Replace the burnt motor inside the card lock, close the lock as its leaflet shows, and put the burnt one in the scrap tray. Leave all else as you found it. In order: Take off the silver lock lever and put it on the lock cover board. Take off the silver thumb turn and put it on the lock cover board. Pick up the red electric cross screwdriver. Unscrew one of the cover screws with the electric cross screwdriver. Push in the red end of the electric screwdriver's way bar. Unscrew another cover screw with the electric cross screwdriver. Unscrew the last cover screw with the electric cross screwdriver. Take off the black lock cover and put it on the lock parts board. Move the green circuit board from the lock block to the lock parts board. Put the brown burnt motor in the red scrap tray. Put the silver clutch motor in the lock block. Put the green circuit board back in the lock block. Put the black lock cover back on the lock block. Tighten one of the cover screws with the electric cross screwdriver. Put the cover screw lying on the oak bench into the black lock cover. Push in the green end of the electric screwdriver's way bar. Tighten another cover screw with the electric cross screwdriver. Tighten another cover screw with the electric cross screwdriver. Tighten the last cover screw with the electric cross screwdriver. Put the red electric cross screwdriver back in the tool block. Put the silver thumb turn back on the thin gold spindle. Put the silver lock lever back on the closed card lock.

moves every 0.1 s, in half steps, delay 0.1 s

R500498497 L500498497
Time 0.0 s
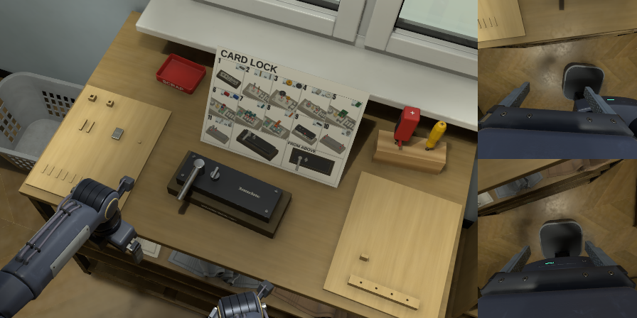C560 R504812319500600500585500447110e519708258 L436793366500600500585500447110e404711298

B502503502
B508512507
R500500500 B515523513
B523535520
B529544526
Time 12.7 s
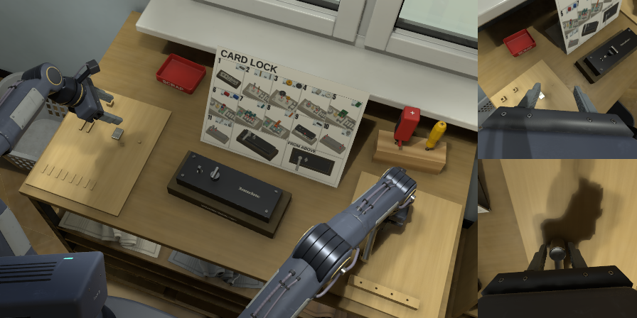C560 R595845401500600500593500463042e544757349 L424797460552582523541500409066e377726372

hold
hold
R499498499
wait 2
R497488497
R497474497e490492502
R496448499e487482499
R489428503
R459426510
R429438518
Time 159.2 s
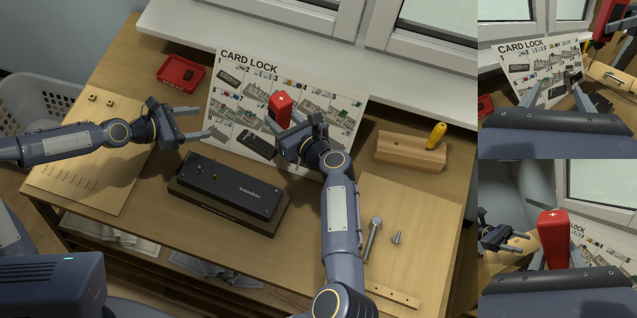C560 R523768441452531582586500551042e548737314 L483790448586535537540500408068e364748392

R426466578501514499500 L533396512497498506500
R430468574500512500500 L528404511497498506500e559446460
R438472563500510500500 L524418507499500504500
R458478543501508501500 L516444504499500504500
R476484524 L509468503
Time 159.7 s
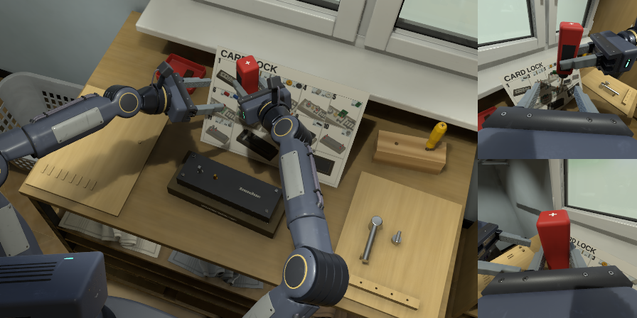C560 R505761459460531586591500542042e536734330 L490766451584540537540500408068e379732382

R490492510501502499500
hold
hold
hold
L500498497
hold
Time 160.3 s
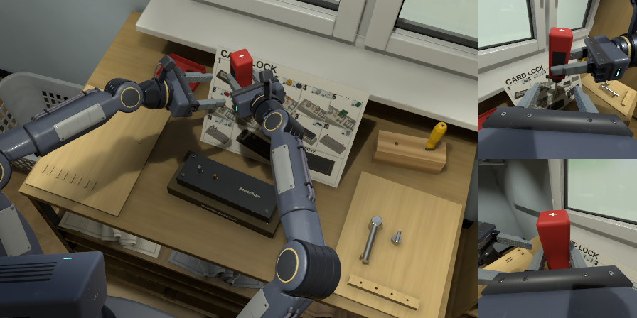C560 R503760462461531587591499541042e533734333 L491764452583541537541500409068e381731381

hold
hold
R503496497
R503498497
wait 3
L526512511
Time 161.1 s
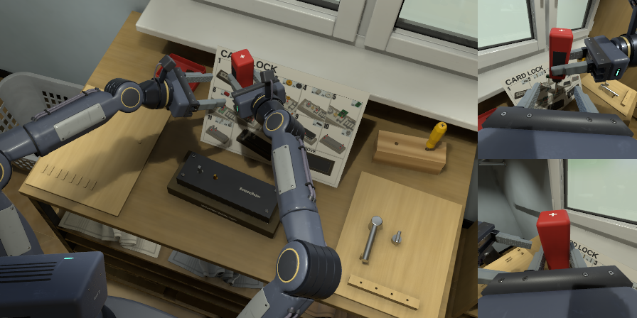C560 R504761462461531587591499541042e534734333 L491764452583541537541500409068e381731381

L551524525
L567532532
L560528528
L545520519
L533514510
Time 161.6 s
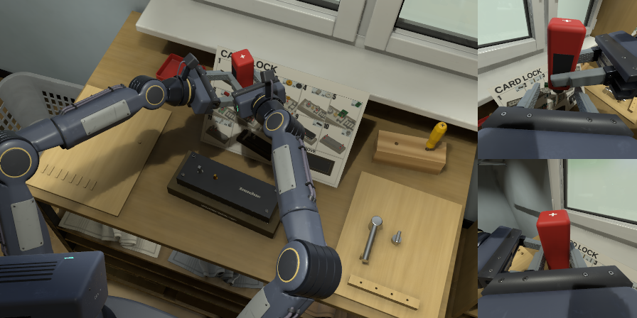C560 R504761462461531587591499541042e533734333 L505771459583541537540500409068e393736390

L518506501
L508502494
L503496489
L503498486
L504498487
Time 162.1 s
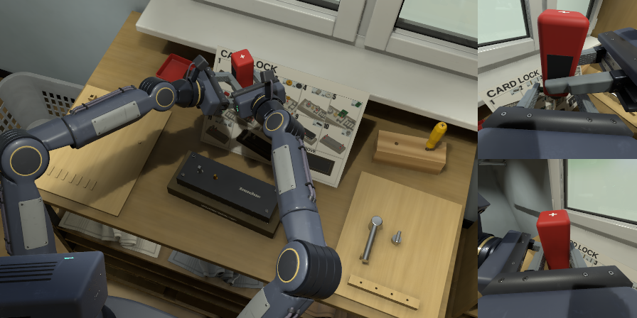C560 R504761462461531587591499541042e533734333 L508772458583541537541500409068e395737391

L504498487
L503498489500500500500
L499498493
L487496502
L475488503
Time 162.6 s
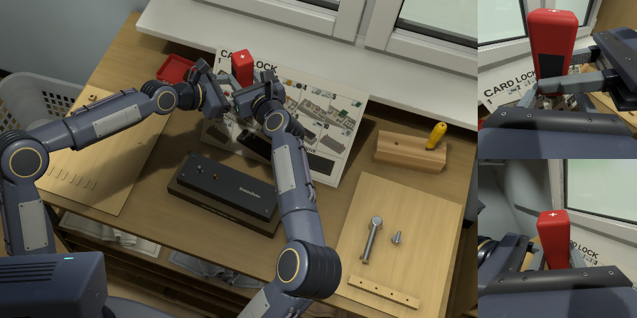C560 R504761462461531587591499541042e533734333 L508772457583541537541500409068e396736390

L456478493
L440470481
L433468474
L440472475
L463482483
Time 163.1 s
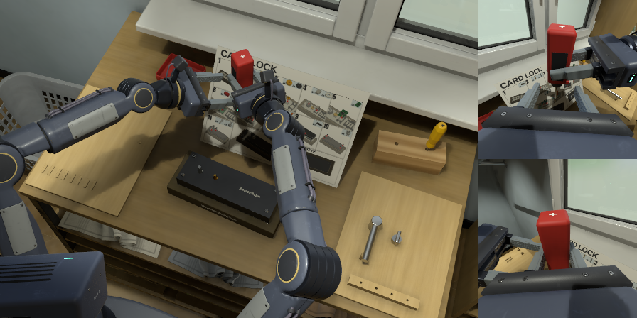C560 R504760462461531587591499541042e534734333 L495766454583541538541500409068e386733385

hold
hold
hold
hold
L467514502499500507500
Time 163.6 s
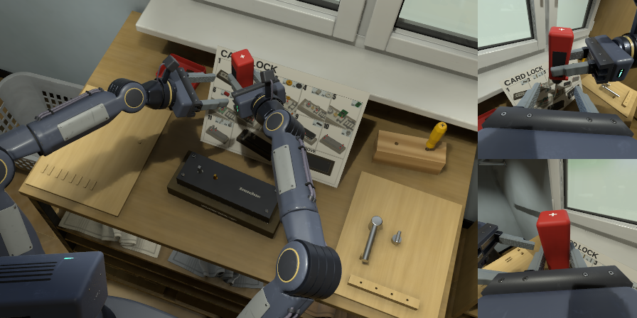C560 R504761462461531587591499541042e533734333 L493764452583541537541500409068e382731382

R496498496 L432530506494500514500
R479508490500490500500 L408540511492500520500
R459520482501478501500 L401544509490500521500
R446530475501468501500 L397548511490500521500
R440532472501464501500 L397548511490500521500
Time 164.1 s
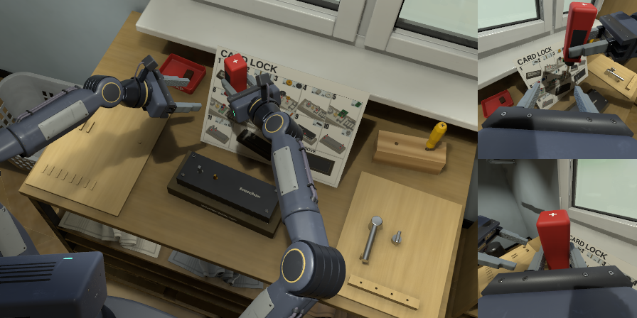C560 R499764460453531583587500549042e536736333 L474773455577554535541500409068e376730378

R436536471500462500500 L394550511490500524500
R436536471500462500500 L394548511490500524500
R439534471503462500500 L397546511490500521500
R439534468501462501500 L397546511490500521500
R442536468500464500500 L398546509490500521500
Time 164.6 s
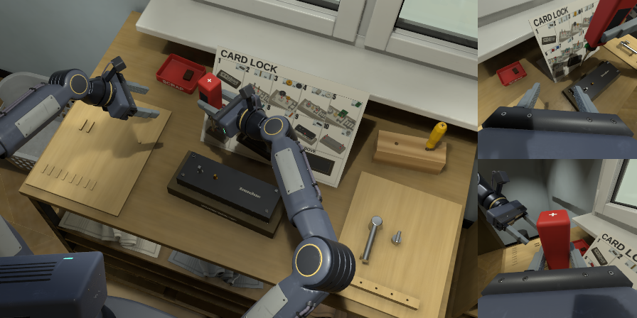C560 R483773452428530563566499576042e542745339 L447786458565571529541500409068e370730374

R442540471500464500500 L400544508492500523500
R446550472501466501500 L407542509492500520500
R457560478501474501500 L428532508493500516500
R476562485500484500500 L455520503496500510500
R491550492
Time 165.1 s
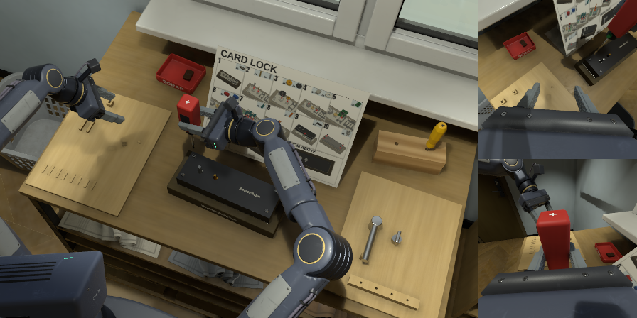C560 R470787446414530541542499591042e544755348 L424796460552582523541500409068e366731374

R501526496
hold
hold
R500496497 L499498499
hold
R501498499
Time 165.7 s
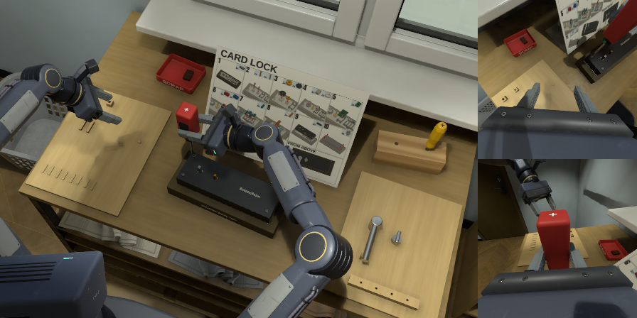C560 R469792446413530540541499591042e545759349 L423797460552582523541500409068e366731374

R504500499
R503504497
R501506499
R500506497
R501504499
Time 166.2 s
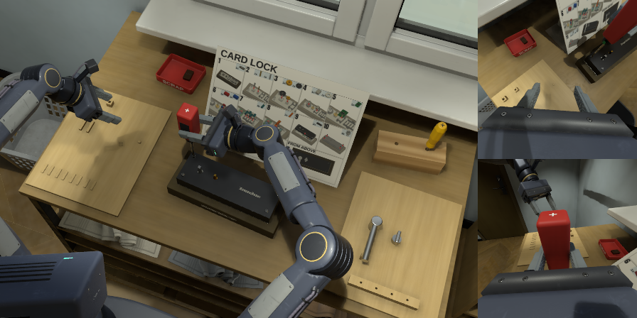C560 R469793446413530540541499591042e545760350 L423797460552582523541500409068e366731374

R500504497
hold
hold
R499508499
R499512499
R499514499
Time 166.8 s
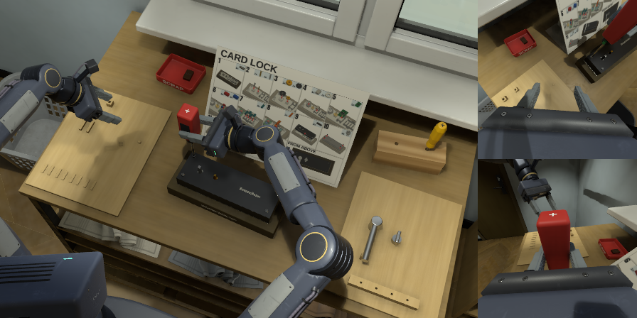C560 R470793446413530540541499591042e545760350 L423797460552582523541500409068e366732374

hold
hold
hold
hold
hold
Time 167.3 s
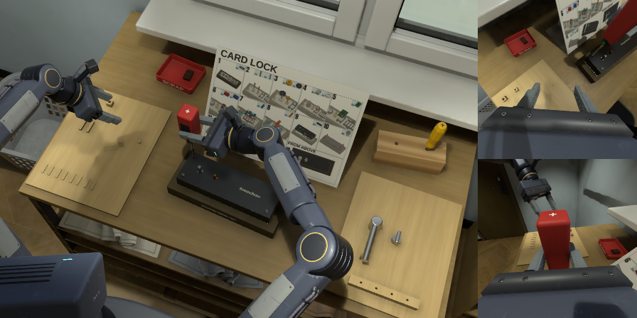C560 R470794446413530540541499591042e546760350 L423797460552582523541500409068e366732374

R499514499
hold
hold
hold
hold
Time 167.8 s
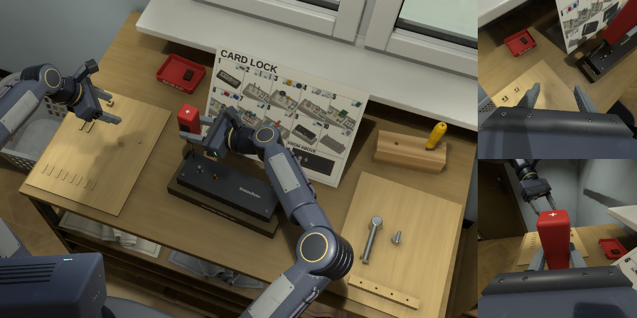C560 R470794446413530540541499591042e546760350 L423797460552582523541500409068e366732374

R499514499
hold
R499514499
hold
R499514499
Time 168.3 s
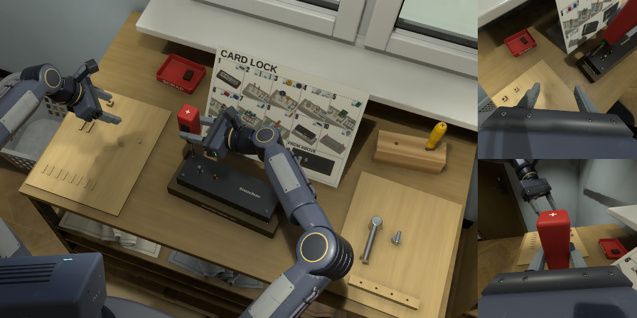C560 R470794446413530540541499591042e546760350 L423797460552582523541500409068e366732374

hold
R499514499
hold
R499514499
hold
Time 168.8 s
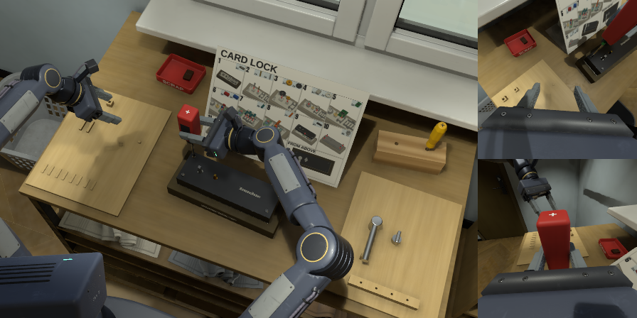C560 R470794446413530540541499591042e546761350 L423797460552582523541500409068e366732374

R499514499
hold
R499514499
hold
hold
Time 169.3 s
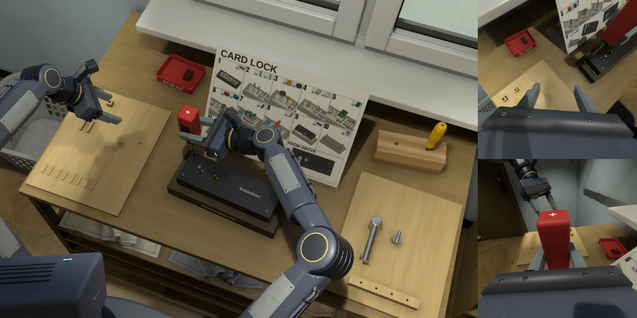C560 R470795446413530540541499591042e546761350 L423797460552582523541500409068e366732374

hold
hold
hold
R500514500
hold
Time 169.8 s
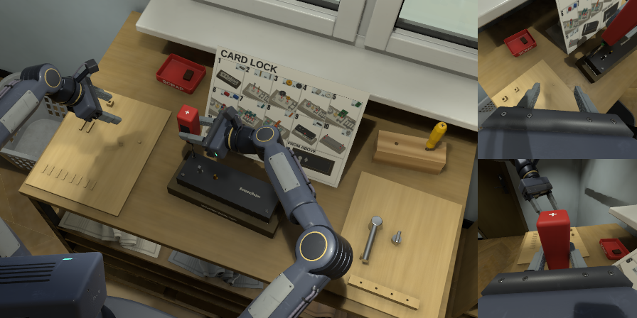C560 R470795446413530538540499592042e545761350 L423797460552582523541500409068e366732374

hold
R500512500
hold
R500506500500502500500
R500500500500500500500
R500498500500496500500
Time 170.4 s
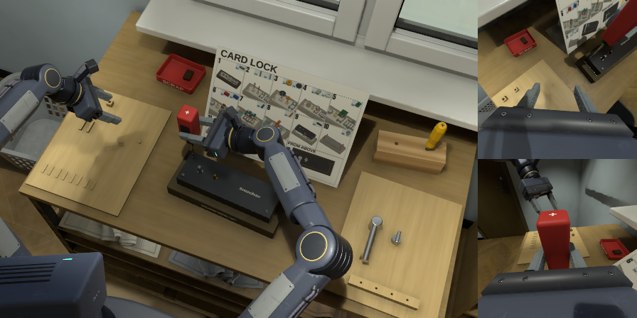C560 R470795446412530538539499592042e546761350 L423797460552582523541500409068e366732374

R500496497500492500500e490500510
R500494497500490500500
R499490496503492500500
R497478492
R494468483500500500500
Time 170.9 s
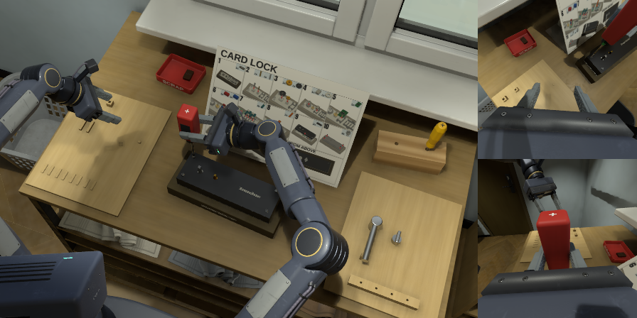C560 R469794446410530532533499594042e544761352 L423797460552582523541500409068e366732374

R481474459500506500500
R471490435500510500500
R470504431500512500500
R477508446500510500500
R487508468
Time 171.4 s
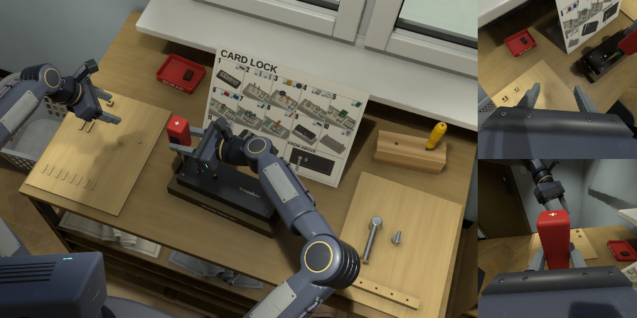C560 R464791434413530539540499592042e547754343 L423797460552582523541500409068e366731374

hold
hold
hold
R499500499
R499504499
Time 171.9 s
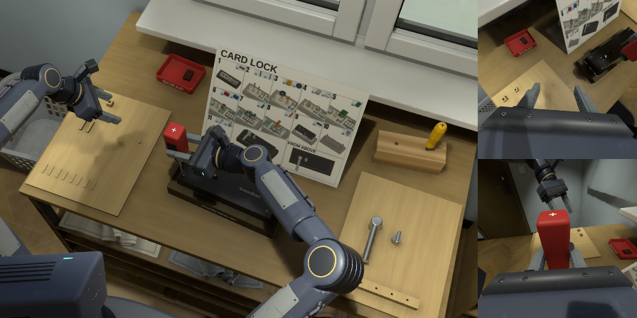C560 R463792431413530540541499591042e548753340 L423797460552582523541500409068e366732374

R500506500
R501506499
R501506499
R500506497
hold
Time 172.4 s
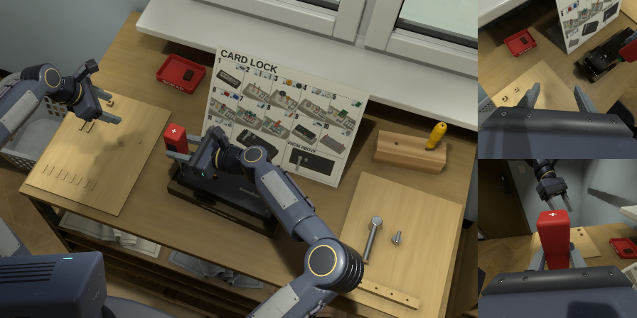C560 R463793431413530539541499591042e549754341 L423797460552582523541500409068e366731374

hold
R501510499
R501514499
hold
R500514500
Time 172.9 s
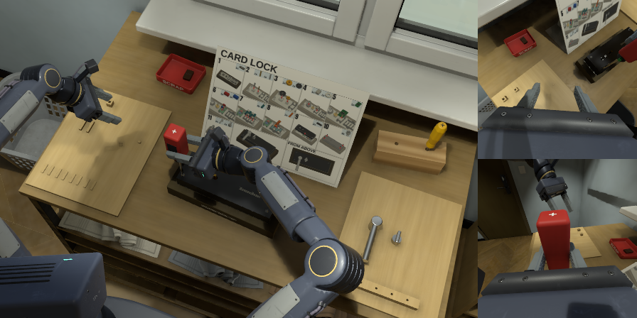C560 R463794431413530540541499591042e549755341 L423797460552582523541500409068e366732374

hold
hold
hold
R500514500
hold
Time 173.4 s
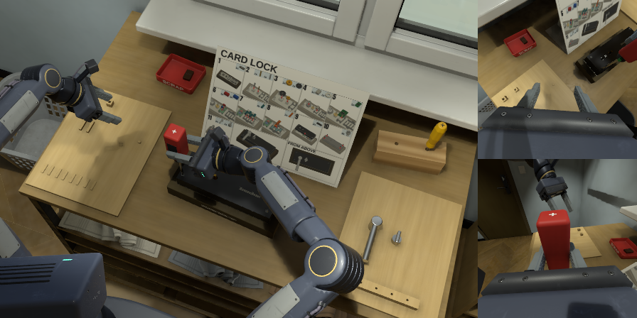C560 R463794431413530539541499591042e549755342 L423797460552582523541500409068e366732374

R499514499
hold
R499514499
R500514500
hold
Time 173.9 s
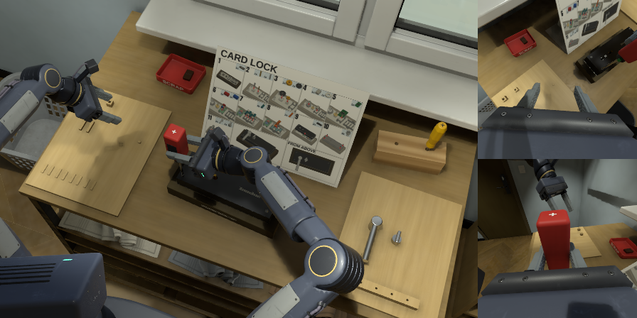C560 R463794431413530540541499591042e549755342 L423797460552582523541500409068e366732374

R500514500
hold
R499516499
hold
hold
